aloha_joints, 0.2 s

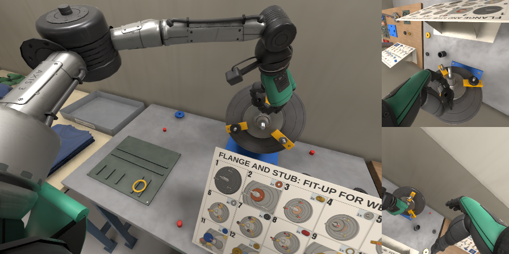R joints 126 36 -72 81 -95 105 -135, 473 -151 594, 0 0 -100, 100 0 0, 96, tips 15 -12 123, 21 106 124, 4 106 125, -13 107 122, -28 104 102. L joints 107 27 -96 91 87 -70 -58, 552 40 310, 66 34 -67, 20 78 59, 31, tips 15 -23 124, 24 -69 125, 6 -70 125, -10 -42 56, -22 -42 51. Torso joints 366. Base. Head 26 39. Camera 88 37 567, 68 33 -65, 43 -90 -1
[1.871, 0.473, -1.672, 1.586, 1.518, -1.219, -1.021, 0.33, 0.015, -0.023, 0.124, 0.024, -0.069, 0.125, 0.006, -0.070, 0.125, -0.010, -0.042, 0.056, -0.022, -0.042, 0.051, 2.191, 0.620, -1.263, 1.417, -1.657, 1.839, -2.362, 1.00, 0.015, -0.012, 0.123, 0.021, 0.106, 0.124, 0.004, 0.106, 0.125, -0.013, 0.107, 0.122, -0.028, 0.104, 0.102, 0.366, 0.000, 0.000, 0.000, 0.447, 0.684]

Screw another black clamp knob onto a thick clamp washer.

[1.891, 0.363, -1.717, 1.602, 1.479, -1.198, -1.046, 0.17, 0.017, -0.051, 0.115, 0.022, -0.056, 0.121, 0.006, -0.057, 0.121, -0.010, -0.042, 0.057, -0.021, -0.041, 0.052, 2.192, 0.618, -1.263, 1.414, -1.656, 1.840, -2.363, 1.00, 0.015, -0.012, 0.123, 0.021, 0.106, 0.124, 0.004, 0.106, 0.125, -0.013, 0.107, 0.122, -0.028, 0.104, 0.102, 0.365, 0.000, 0.000, 0.000, 0.446, 0.684]
